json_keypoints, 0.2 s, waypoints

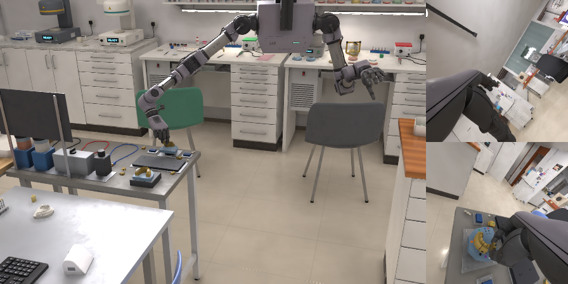R 395 -618 63, 3 4 -100, 77 64 5, 4, tips 15 34 124, 22 60 126, 5 45 64, -12 42 57, -28 40 52. L 559 337 376, 80 19 -57, -60 25 -76, 96, tips 15 12 123, 26 -105 124, 5 -106 125, -16 -106 122, -40 -102 103. Base. Camera 2420 -220 958, -91 -7 -40, -6 100 -3
{"right": {"points": [392.2, -623.4, 183.2, 386.0, -625.8, 62.8, 404.5, -610.6, 63.9], "thumb": [14.7, 33.6, 124.3], "index": [21.6, 60.3, 125.7], "middle": [5.0, 44.7, 64.5], "ring": [-11.7, 41.8, 57.2], "little": [-27.6, 39.5, 52.3]}, "left": {"points": [463.0, 314.7, 445.0, 523.8, 351.8, 332.4, 593.7, 322.9, 420.3], "thumb": [15.0, 12.0, 123.1], "index": [25.9, -105.4, 124.4], "middle": [5.0, -106.2, 125.3], "ring": [-16.1, -106.3, 121.7], "little": [-39.7, -102.0, 103.2]}, "base": [0.0, 0.0, 0.000]}

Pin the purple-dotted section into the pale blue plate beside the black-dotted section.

{"right": {"points": [392.5, -622.8, 178.4, 387.2, -624.1, 58.1, 402.7, -611.4, 59.0], "thumb": [17.4, 39.9, 123.1], "index": [20.7, 52.7, 123.4], "ring": [-11.4, 41.0, 57.9], "little": [-27.4, 39.6, 52.3]}, "left": {"points": [463.0, 314.9, 445.1, 523.8, 352.0, 332.4, 593.7, 323.1, 420.3]}, "base": [0.1, 0.0, 0.000]}
